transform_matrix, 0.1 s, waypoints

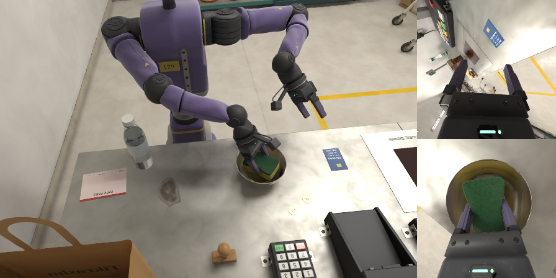R 380 230 55, 28 41 -87, 77 -64 -5, 51. L 282 402 141, 51 49 -71, -69 -26 -67, 68. Camera 869 67 766, -64 2 -76, 8 100 -5
right matrix: 0.575 0.767 0.284 0.380 0.653 -0.639 0.407 0.230 0.493 -0.049 -0.868 0.055; gripper: 0.051
left matrix: 0.517 -0.691 0.505 0.282 -0.830 -0.260 0.494 0.402 -0.210 -0.675 -0.708 0.141; gripper: 0.068

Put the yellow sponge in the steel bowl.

right matrix: 0.580 0.761 0.291 0.380 0.646 -0.647 0.404 0.230 0.496 -0.046 -0.867 0.048; gripper: 0.049
left matrix: 0.517 -0.690 0.506 0.282 -0.829 -0.259 0.495 0.402 -0.210 -0.675 -0.707 0.142
